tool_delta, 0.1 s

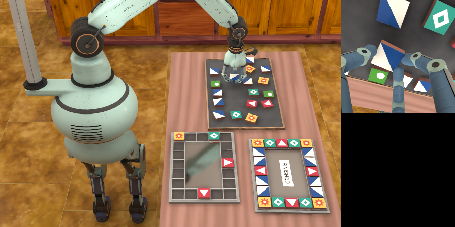R 215 1284 1547, 0 100 -2, -16 -2 -99, 32, tips 0 -44 146, 12 7 146, -12 8 146. Base. Camera 2104, -3 69 72, 100 4 0

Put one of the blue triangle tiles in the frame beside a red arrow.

R499540491500500519485t500509498i498495498m502495498 B500500500
